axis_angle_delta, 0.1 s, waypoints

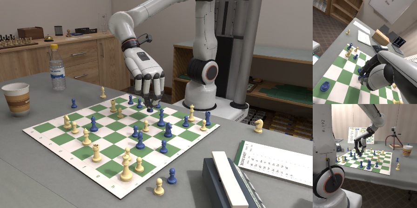R 467 26 77, 0 0 -100, 17 99 0, 2, tips 21 55 176, 34 78 178, 8 78 177, -15 61 79, -31 60 72. Base. Camera 1100 576 415, -71 -59 -38, -64 77 2

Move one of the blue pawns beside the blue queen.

position: -0.2 -0.2 -2.2; rotation: 0.90 -0.39 -0.18 0.3; gripper: 0.1; thumb: 0.1 0.8 -0.2; index: -0.1 -0.4 -0.2; middle: 0.0 -0.3 -0.1; ring: 0.0 0.1 0.0; little: 0.1 -0.1 0.1
base: 0.1 0.0 0.0
